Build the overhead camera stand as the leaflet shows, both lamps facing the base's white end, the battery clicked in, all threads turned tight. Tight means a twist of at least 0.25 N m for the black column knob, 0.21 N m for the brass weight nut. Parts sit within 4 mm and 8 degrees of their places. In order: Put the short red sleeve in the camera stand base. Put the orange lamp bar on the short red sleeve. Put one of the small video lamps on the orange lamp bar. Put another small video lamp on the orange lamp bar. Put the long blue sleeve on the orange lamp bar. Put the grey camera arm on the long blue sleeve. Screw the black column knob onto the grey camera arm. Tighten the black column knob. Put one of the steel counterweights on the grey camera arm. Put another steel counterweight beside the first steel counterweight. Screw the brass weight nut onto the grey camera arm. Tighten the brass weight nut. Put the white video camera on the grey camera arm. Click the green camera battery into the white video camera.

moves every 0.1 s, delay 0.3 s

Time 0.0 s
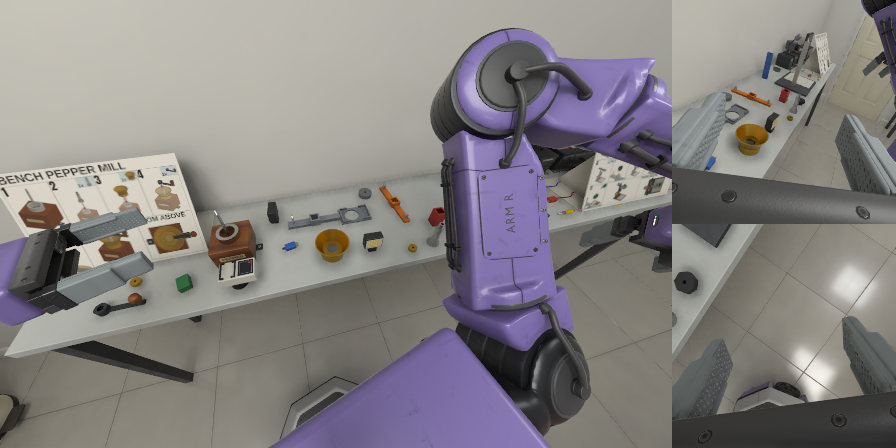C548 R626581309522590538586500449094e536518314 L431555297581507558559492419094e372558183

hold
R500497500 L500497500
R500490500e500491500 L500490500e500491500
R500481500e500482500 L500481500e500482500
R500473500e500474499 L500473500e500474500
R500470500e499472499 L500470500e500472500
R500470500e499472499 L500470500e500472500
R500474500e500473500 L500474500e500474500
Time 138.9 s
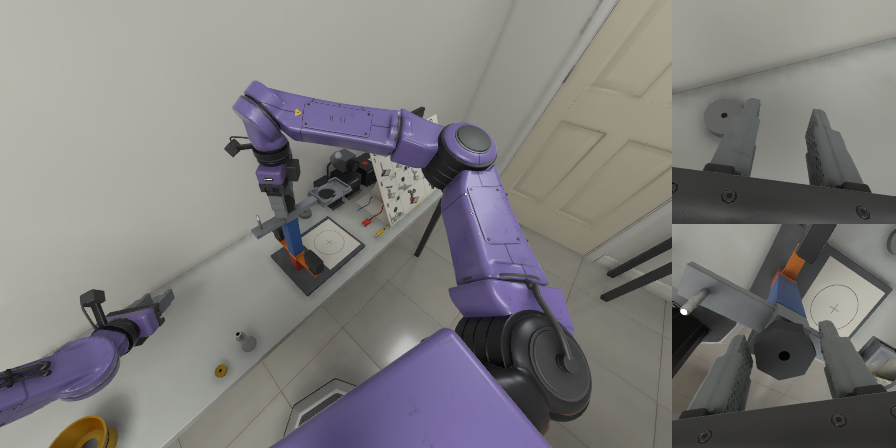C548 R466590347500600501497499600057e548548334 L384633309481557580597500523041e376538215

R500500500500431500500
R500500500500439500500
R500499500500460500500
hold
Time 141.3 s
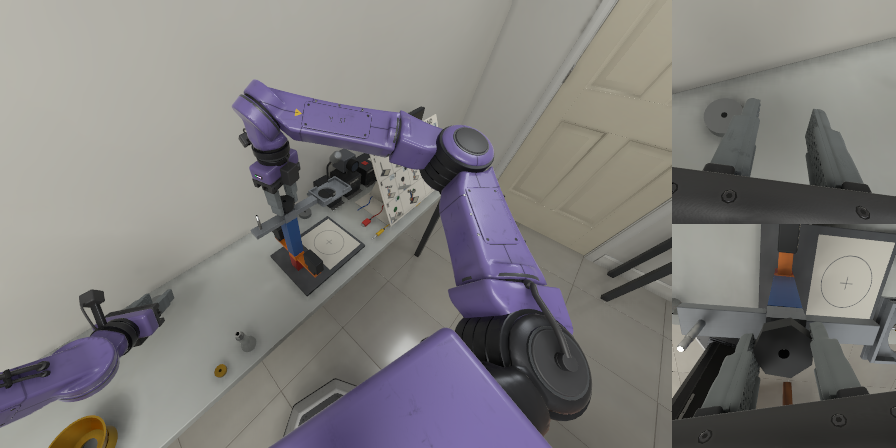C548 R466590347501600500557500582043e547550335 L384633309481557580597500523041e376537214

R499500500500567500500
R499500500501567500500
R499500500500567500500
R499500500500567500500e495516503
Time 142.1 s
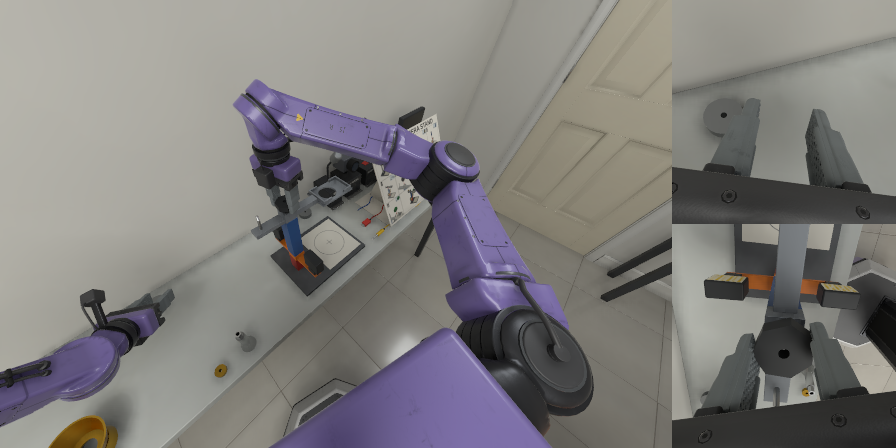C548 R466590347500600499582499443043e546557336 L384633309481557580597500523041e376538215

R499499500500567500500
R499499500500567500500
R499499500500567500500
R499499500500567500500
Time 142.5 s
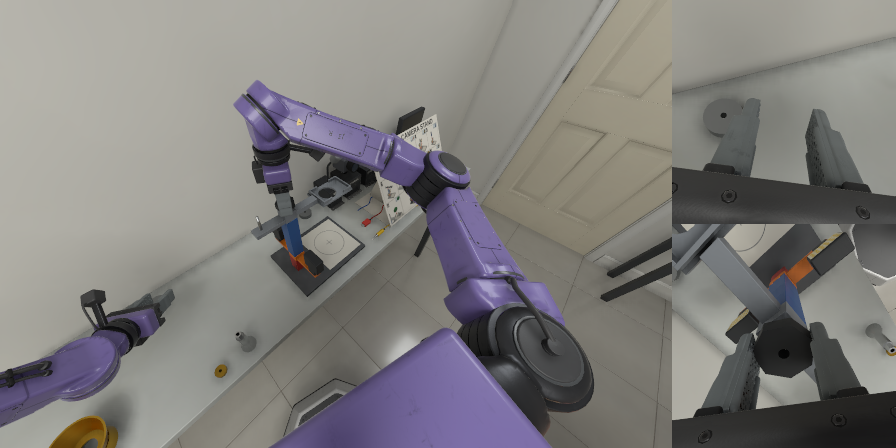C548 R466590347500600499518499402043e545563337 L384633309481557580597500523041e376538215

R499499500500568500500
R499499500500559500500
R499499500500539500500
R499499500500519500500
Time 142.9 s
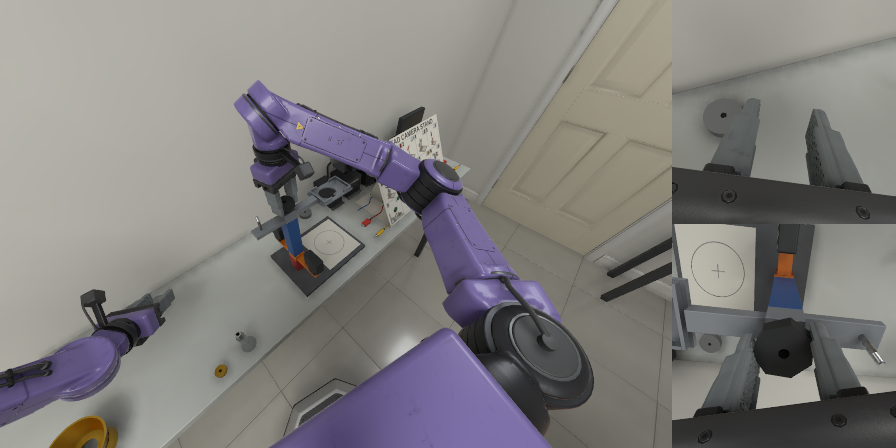C548 R466591347500600500443500418043e543567337 L384633309481557580597500523041e376538215

hold
hold
hold
R499499500500501500514
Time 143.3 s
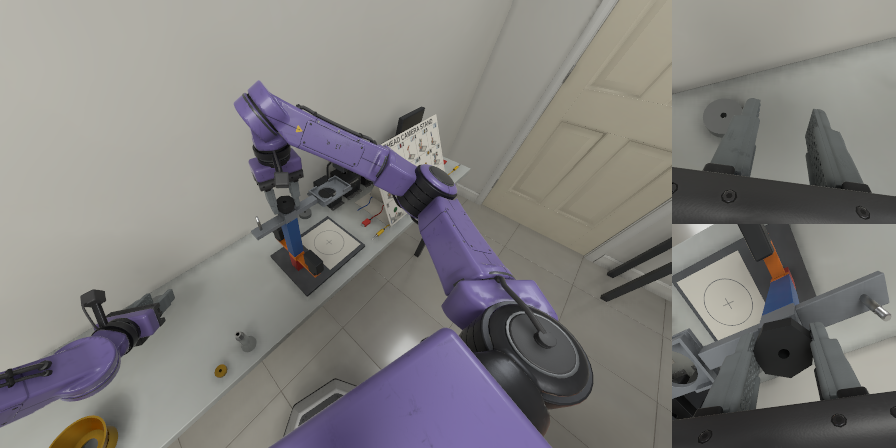C548 R466591347500600500414500449043e542570337 L384633309481557580597500523041e376538215

hold
hold
R500500500500500500500
R501500500500497500500
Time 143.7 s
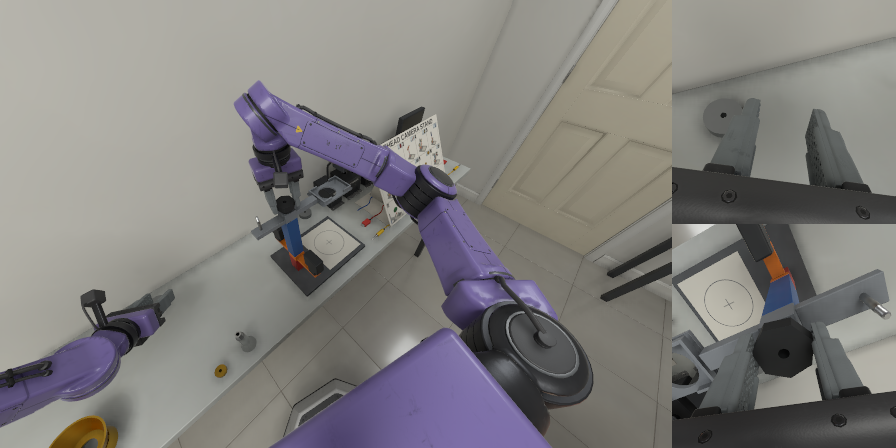C548 R466590347500600500413500450057e542570337 L384633309481557580597500523041e376538215

R501501500500489500500
R500501500500477500500
R500501500500461500500
R500500500500447500500
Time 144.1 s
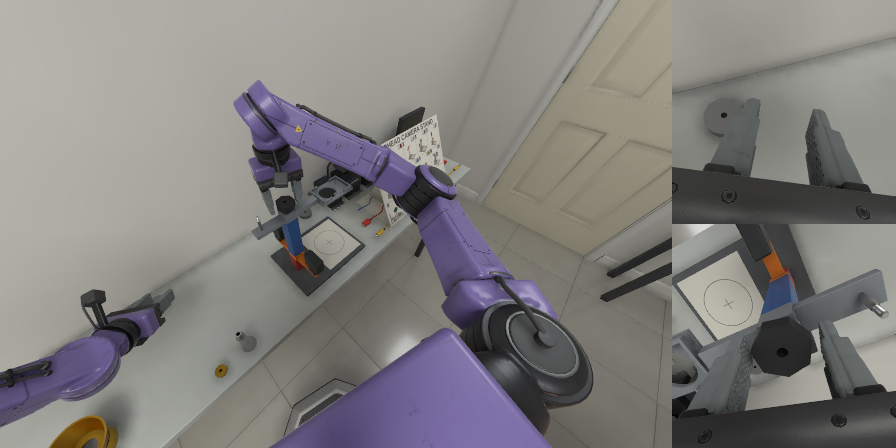C548 R466590347500600500414500449057e542570337 L384633309481557580597500523041e376538215

R500499500500440500500
R501499500500437500500
R500499500500436500500
R500500500500436500500
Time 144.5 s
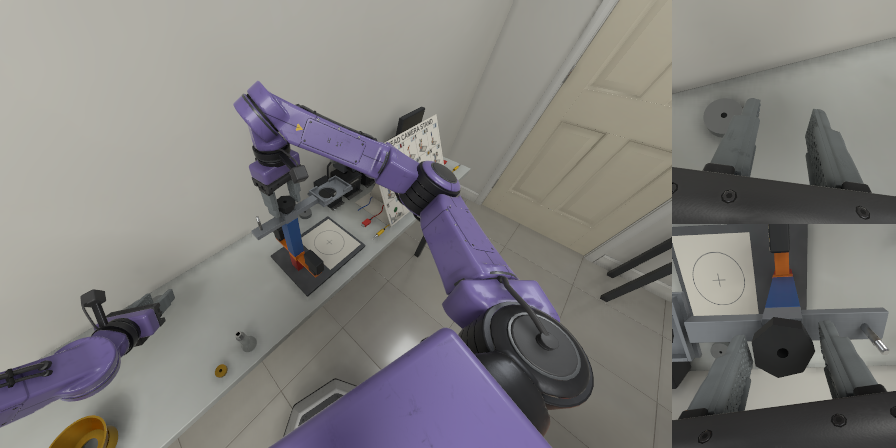C548 R466591347500600500447500415057e543568337 L384633309481557580597500523041e376538215

R500500500500436500500
R500500500500436500500
R501499500500436500500e503491499
R501500500500436500500
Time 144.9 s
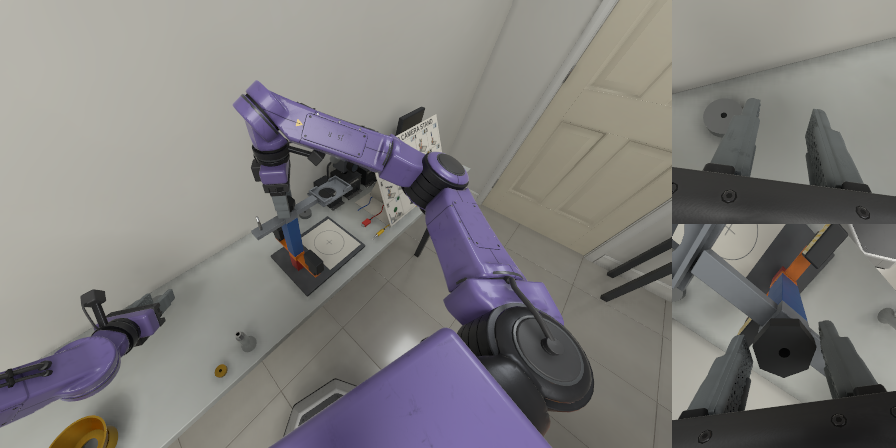C548 R466591347500600500520500402057e544563337 L384633309481557580597500523041e376538215

R500500500500437500500
R500500500500437500500
R500499500500436500500
R500499500500436500500
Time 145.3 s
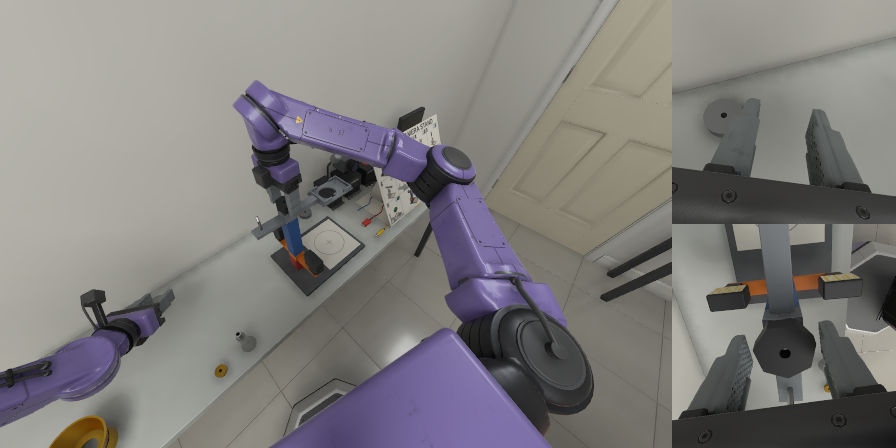C548 R466591347501600500582499443057e545559337 L384633309481557580597500523041e376538215

R500500500500436500500
R500500500500436500500
R500500500500436500500
R500499500500436500500
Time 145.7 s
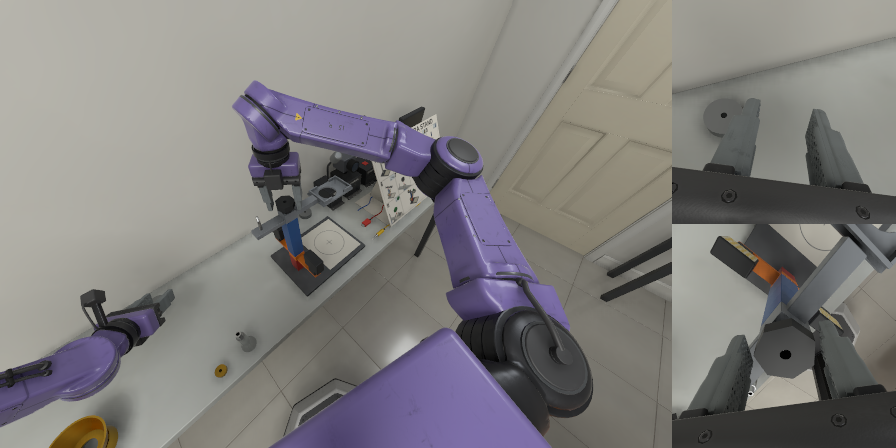C548 R466591347501600500599499515057e546555336 L384633309481557580597500523041e376538215

R500499500500436500500e502494498
R500500500500436500500
R500500500499436500500
R500500500499436500500
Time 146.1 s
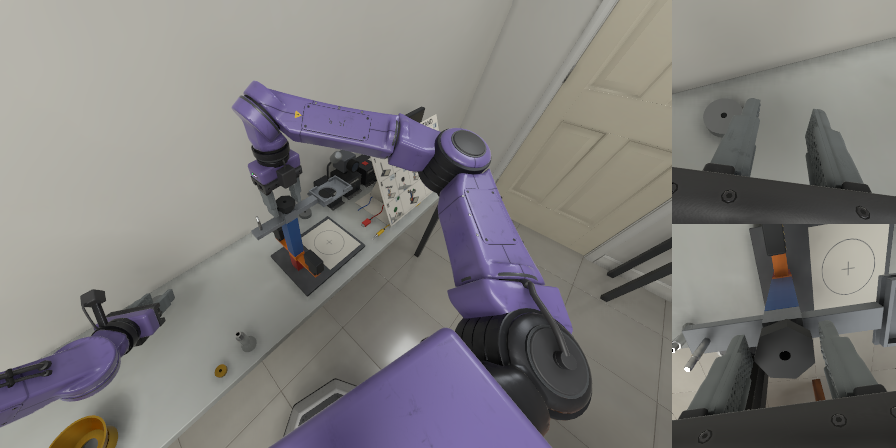C548 R466591347501600501561499579057e547551335 L384633309481557580597500523041e376538215

R500500500500436500500
R500499500500444500500
R501500500500464500500
R500499500
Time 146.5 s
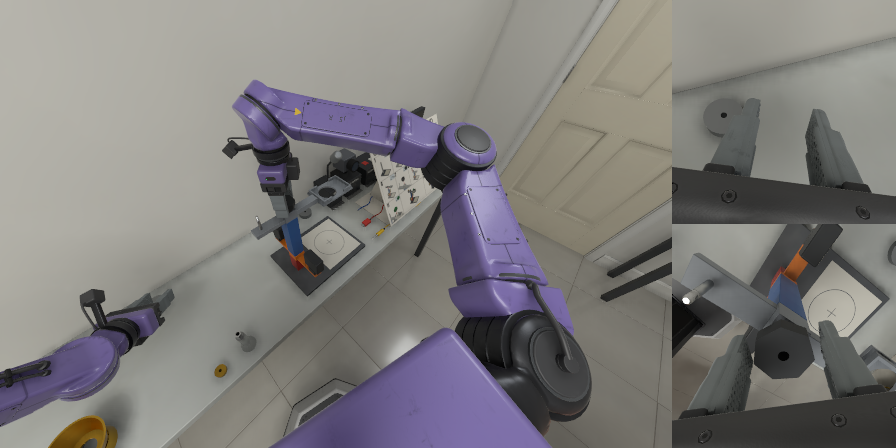C548 R466590347500600500490500599057e547548334 L384633309481557580597500523041e376537215

R500500500500495500500
R500500500500499500460
R500500500500500500460
R500500500500500500460
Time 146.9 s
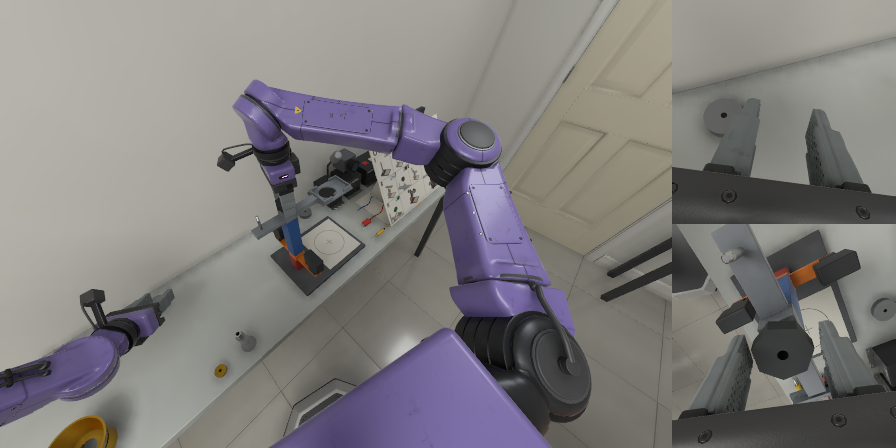C548 R466590347500600500451500587057e548546334 L384633309481557580597500523041e376537215

R500500501500500500490
R500500501500508500490
R500500501500528500490
R500500501500547500500
R500500501500559500500e499509503
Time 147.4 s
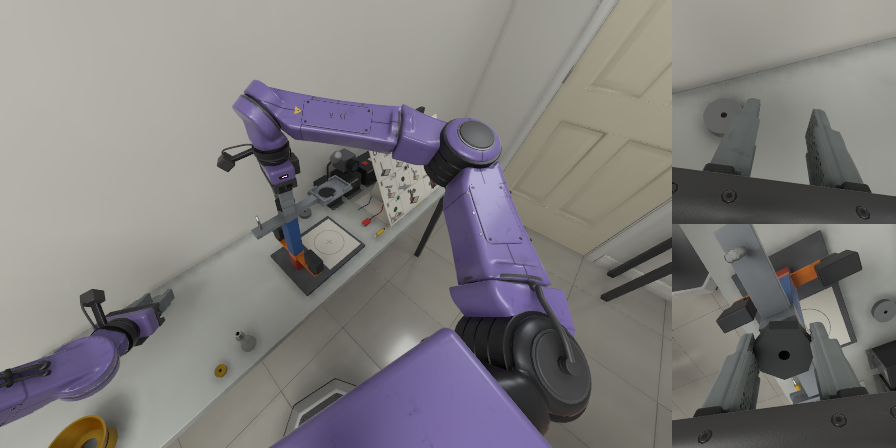C548 R466590347500600500450500587043e548546334 L384633309481557580597500523041e376537215

R500500501501562500500
R500500500500564500500
R500500500500564500500
R500500500500564500500
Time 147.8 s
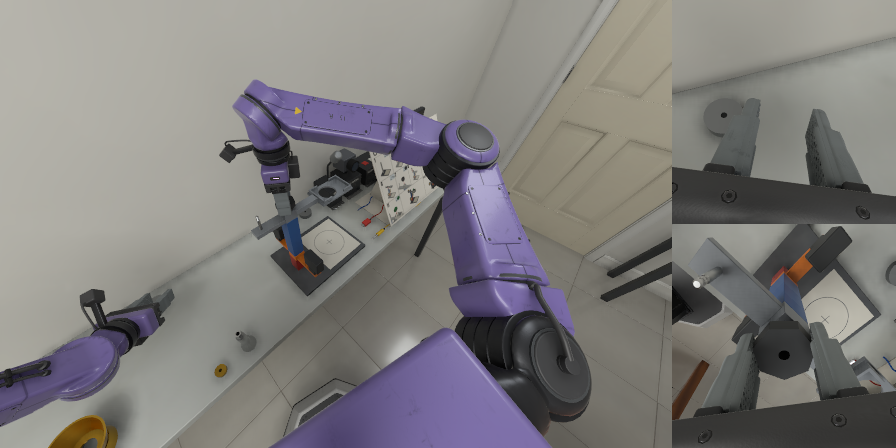C548 R466590347500600500492500600043e548548334 L384633309481557580597500523041e376537215

R500500500500564500500
R500500500500564500500e498512503
R500500500500564500500
R500500500500564500500
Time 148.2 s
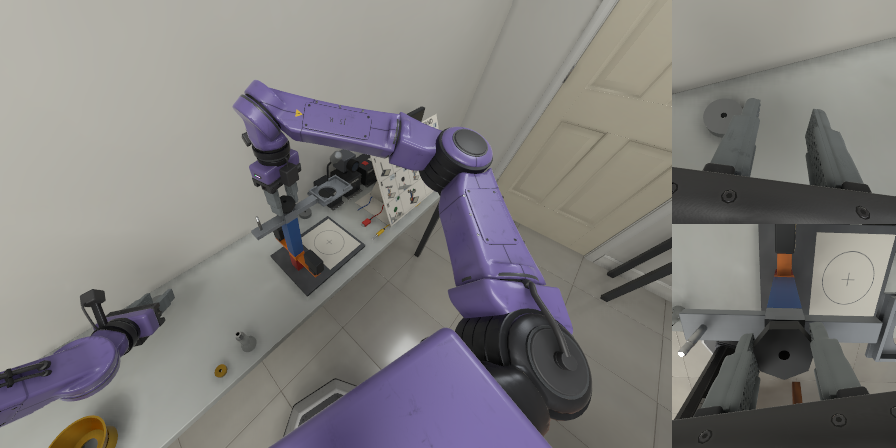C548 R466590347500600500562500578043e547551335 L384633309481557580597500523041e376538215

R499500499500564500500
R499500499500564500500
R499499499500564500500
R499499499500564500500
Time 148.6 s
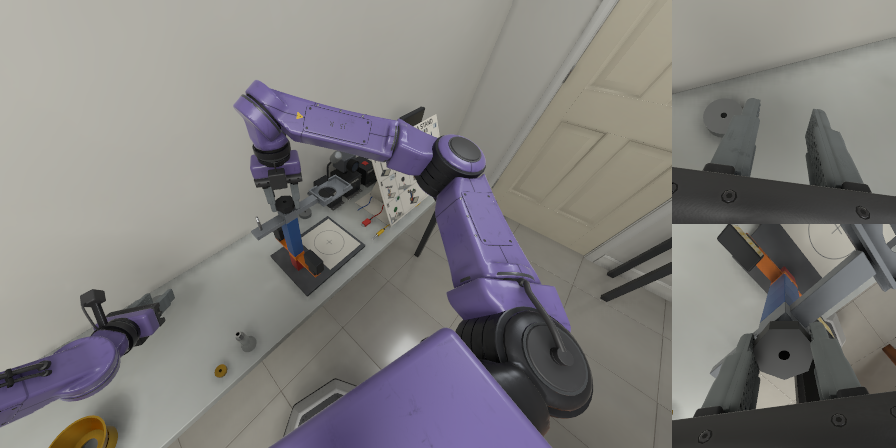C548 R466590347500600500599500514043e547555336 L384633309481557580597500523041e376538215

R499499499500564500500e495514502
R498499499500563500500 L499500499
R498499499500556500500
R498499500500537500500
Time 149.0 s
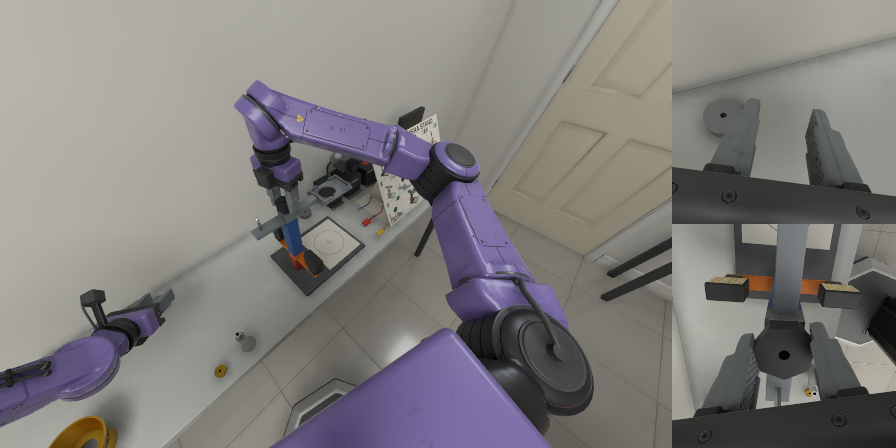C548 R466590347500600500581500442043e546558336 L384633309481557580597500523041e376538215

hold
hold
hold
hold
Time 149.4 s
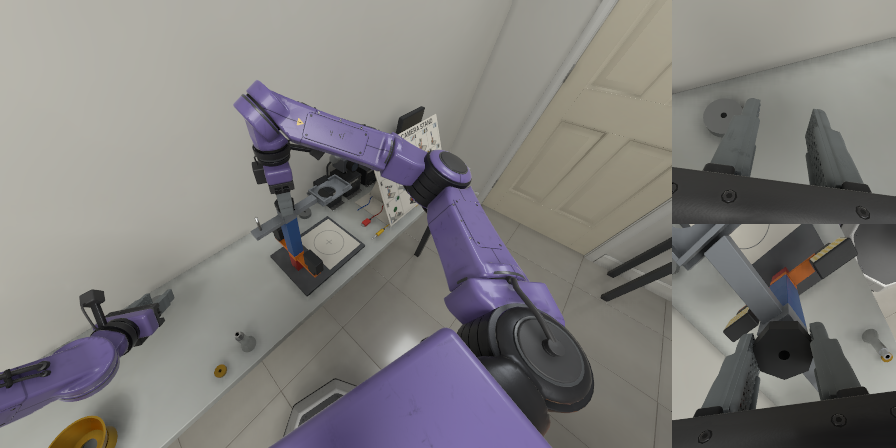C548 R466590347500600500529500404043e544562337 L384633309481557580597500523041e376538214

R498499500500510500500
R498499500500518500500
R498499500500518500500
hold
